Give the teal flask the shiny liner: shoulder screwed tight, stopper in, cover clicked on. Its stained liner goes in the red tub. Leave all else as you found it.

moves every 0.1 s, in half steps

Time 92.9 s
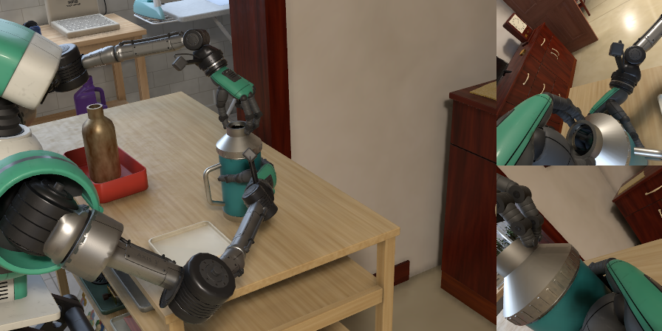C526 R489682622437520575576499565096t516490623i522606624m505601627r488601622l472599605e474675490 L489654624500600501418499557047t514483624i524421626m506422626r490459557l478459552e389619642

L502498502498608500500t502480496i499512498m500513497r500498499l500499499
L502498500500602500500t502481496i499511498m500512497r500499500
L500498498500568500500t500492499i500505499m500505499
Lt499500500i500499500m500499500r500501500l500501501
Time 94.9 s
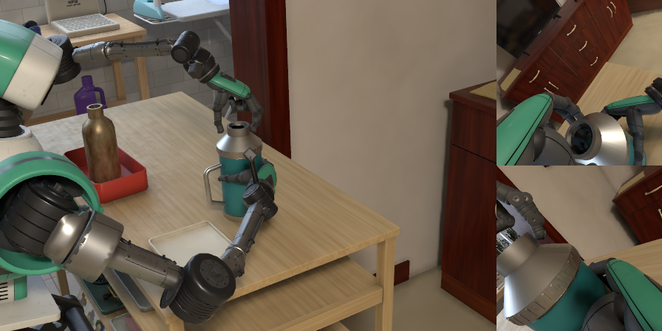C526 R489682622437520575576499565096t516490623i522606624m505601627r488601622l472599605e475675490 L489654623499600499402499481061t515491625i524415625m507415626r490460566l479461559e384611642

L502498500502392500500
L504500500502388500500e568464456
L504498500502388502500
L504498500502388502500e589480436
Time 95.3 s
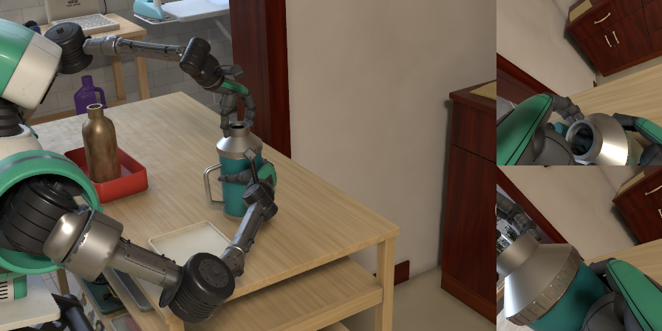C526 R489682622437520575576499565096t516490623i522606624m505601627r488601622l472599605e474674491 L489654623501600499438499422061t515491625i524415625m507415626r490460566l479461560e396604634

L502500498502388502500
L502500498502388502500e590504424
L504500498500388502500t501490500i500505500m499505499r500500499l500500499
L504498498500414502500t500498500i500502500m500503500r499500500l500500499
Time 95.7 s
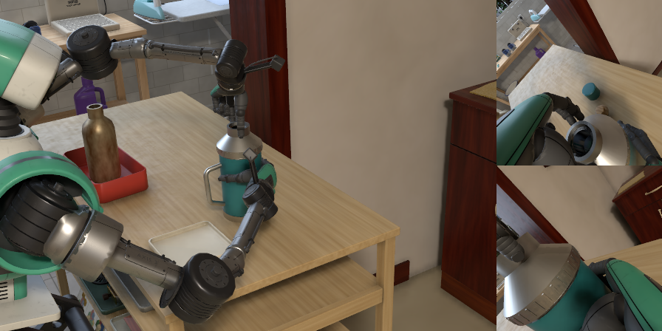C526 R489682622437520575576499565096t516490623i522606624m505601627r488601622l472599605e475675491 L490654623501600500517499401061t515491625i524415625m507415626r490460566l479461560e413605618

L500500498500460502500t500496500i500505500m500505500r499500500l501500500
Lt500496500i500505500m500505500l500500501
Lt500496500m500500499
L500500498500528502500t500496500i500501500m500499500r501500500e483488516
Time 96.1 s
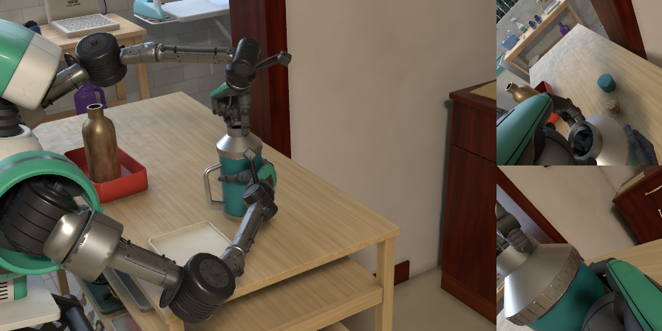C526 R489682622437520575576499565096t516490623i522606624m505601627r488601622l472599605e475675490 L489654623501600500544500410050t515485625i524421626m506420625r489460566l478461560e417607615

L502500498500570502500t500490499i499505500m500506499r501500499l501500499e447462539
L498500502500600500500t501477495i499513498m499514497r500500497l501500497e427456557
Rt496529502r501493501 L494502503498610500500t502464489i498521496m499520495r500500497
L496502502498612500500t502463489r500500497l501500497
